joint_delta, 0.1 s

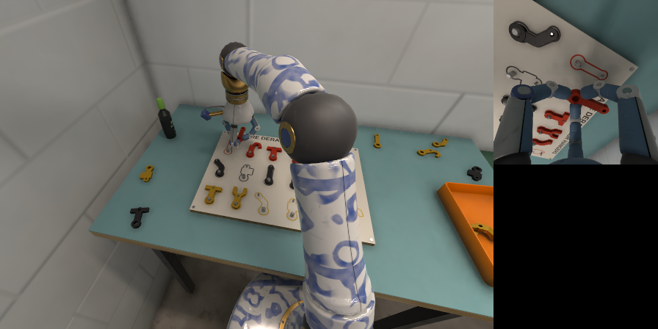R joints -16 29 5 74 -3 78 35, 549 173 1035, 0 -1 -100, 97 -24 0, 17, tips 0 -17 131, 15 8 131, -15 8 131. Torso joints 486. Base. Camera 19 151 1509, 67 0 -74, -1 -100 0

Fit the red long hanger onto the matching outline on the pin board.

R473513510503499483518485t500508495i488494492m513493491 B500500500
